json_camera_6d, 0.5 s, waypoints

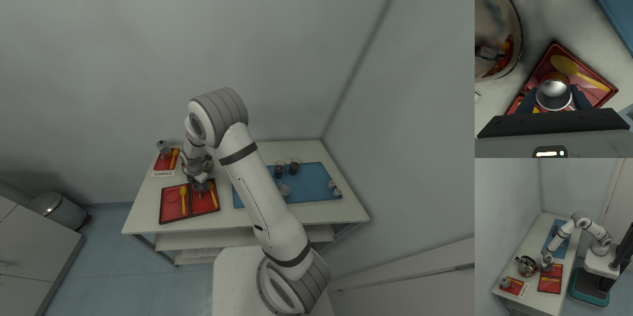R -192 144 808, 0 69 72, 82 42 -40, 65. Base. Camera 1571, 0 -69 -72
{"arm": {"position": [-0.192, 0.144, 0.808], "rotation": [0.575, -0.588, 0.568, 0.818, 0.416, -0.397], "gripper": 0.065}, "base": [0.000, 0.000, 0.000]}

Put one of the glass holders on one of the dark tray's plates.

{"arm": {"position": [-0.192, 0.147, 0.812], "rotation": [0.574, -0.589, 0.569, 0.819, 0.417, -0.395], "gripper": 0.057}, "base": [0.000, 0.000, 0.000]}
